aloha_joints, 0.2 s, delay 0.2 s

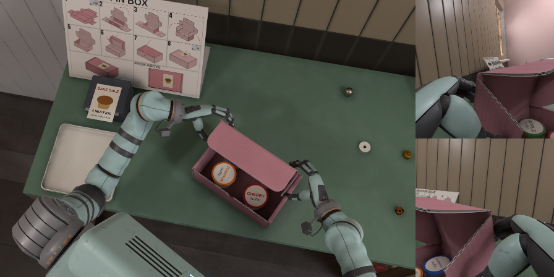R joints 37 55 -51 103 108 -15 3, 482 -86 173, -2 77 -64, 87 33 37, 66, tips 13 -4 103, 18 75 105, 3 73 105. L joints 18 14 6 99 -129 82 145, 485 134 175, -3 -77 -64, -86 35 -37, 60, tips 13 -2 104, 18 -76 105, 3 -74 105. Torso joints 297. Base. Camera 69 -109 1347, 30 21 -93, 57 -82 0
[0.311, 0.243, 0.111, 1.724, -2.257, 1.429, 2.523, 0.75, 0.013, -0.002, 0.104, 0.018, -0.076, 0.105, 0.003, -0.074, 0.105, 0.653, 0.959, -0.893, 1.793, 1.881, -0.266, 0.048, 0.82, 0.013, -0.004, 0.103, 0.018, 0.075, 0.105, 0.003, 0.073, 0.105, 0.297, 0.000, 0.000, 0.000]

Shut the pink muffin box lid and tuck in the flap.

[0.198, 0.219, 0.095, 1.729, -2.070, 1.271, 2.243, 0.71, 0.014, -0.003, 0.104, 0.018, -0.072, 0.105, 0.003, -0.074, 0.105, 0.388, 0.783, -0.641, 1.789, 1.944, -0.338, -0.402, 0.10, 0.015, 0.040, 0.098, 0.017, 0.048, 0.101, 0.003, 0.059, 0.103, 0.297, 0.000, 0.000, 0.000]
